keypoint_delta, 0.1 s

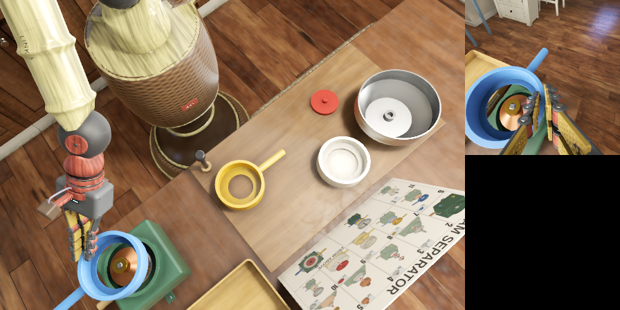R -380 685 50, -29 72 -63, -92 -2 40, 8. Camera 939, -10 94 34, 99 11 0

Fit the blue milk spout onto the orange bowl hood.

R501522499492500504506500497
